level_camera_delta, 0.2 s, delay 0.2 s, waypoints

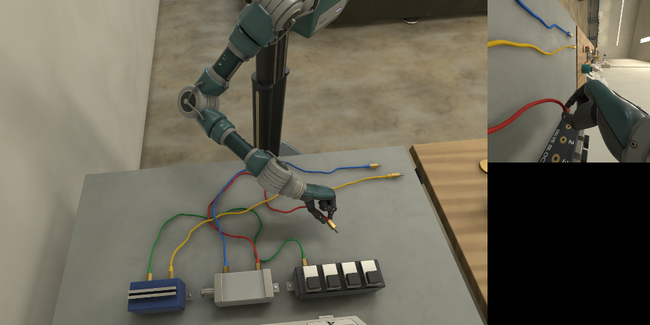R 205 843 334, 35 72 -61, 88 -2 48, 0, tips 15 37 123, 16 59 125, 6 45 63, -10 43 56, -22 42 51. Base. Camera 910, -3 85 53, 100 4 0

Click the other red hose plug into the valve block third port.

R484504481500529501499t502509497i501492498m500500500r500500500l500500500 B500500500
